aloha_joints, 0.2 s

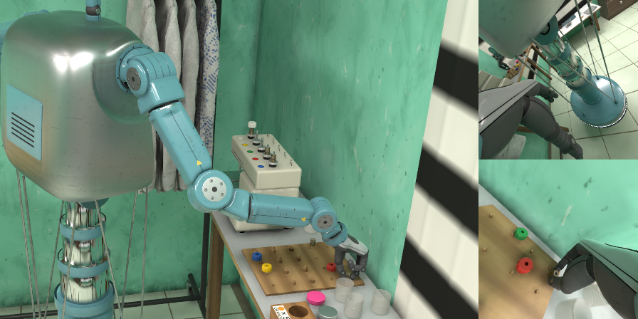R joints 6 36 21 64 36 -45 -6, 406 -617 785, 0 0 -100, 89 -46 0, 1, tips 15 35 124, 16 60 125, 6 43 72. L joints -32 76 -25 132 64 -38 -59, 127 261 829, -1 9 -100, 8 99 9, 96, tips 15 12 123, 21 -106 124, 4 -106 125. Torso joints 381. Base. Camera -889 -1500 1752, 64 65 -40, 73 -68 6
[-0.556, 1.319, -0.436, 2.302, 1.125, -0.661, -1.029, 1.00, 0.015, 0.012, 0.123, 0.021, -0.106, 0.124, 0.004, -0.106, 0.125, 0.112, 0.627, 0.364, 1.110, 0.633, -0.785, -0.103, 0.01, 0.015, 0.035, 0.124, 0.016, 0.060, 0.125, 0.006, 0.043, 0.072, 0.381, 0.000, 0.000, 0.000]

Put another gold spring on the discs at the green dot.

[-0.557, 1.319, -0.436, 2.302, 1.125, -0.660, -1.029, 1.00, 0.015, 0.012, 0.123, 0.021, -0.106, 0.124, 0.004, -0.106, 0.125, 0.102, 0.632, 0.370, 1.137, 0.630, -0.804, -0.090, 0.00, 0.016, 0.045, 0.122, 0.017, 0.051, 0.122, 0.006, 0.043, 0.069, 0.381, 0.000, 0.000, 0.000]
